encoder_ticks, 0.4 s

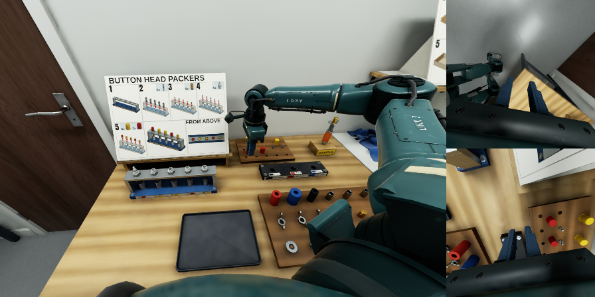R joints 104 65 -113 96 -85 80 143, 463 -375 98, -1 0 -100, 92 -40 0, 18. L joints 143 77 -123 125 -71 99 -44, 329 329 238, 1 1 -100, 100 0 1, 29. Torso joints 373. Base. Head -30 39. Camera 103 -43 492, 67 -39 -63, -51 -86 0
3234,2783,766,3135,1083,2960,3670,18,3676,2925,646,3468,1242,3180,1545,29,373,0,0,2048,1703,2491

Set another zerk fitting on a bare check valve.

3152,2691,784,2817,1124,2933,3470,18,3676,2925,646,3469,1242,3180,1545,29,373,0,0,2048,1703,2491
